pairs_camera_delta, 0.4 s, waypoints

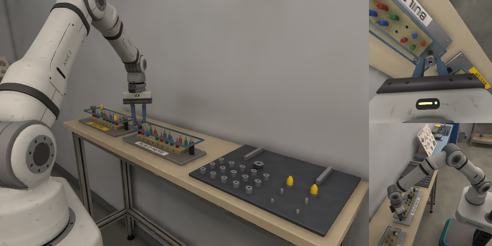R -184 -11 1061, 1 96 30, -100 3 -6, 29. Base. Camera 373, -1 -96 -29

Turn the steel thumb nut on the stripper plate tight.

position x=+0 y=+0 z=+0 rotation rx=+0.0 ry=-1.9 rz=-0.6 grip=+15 | base forward=+0 left=+0 turn_left=+0.0
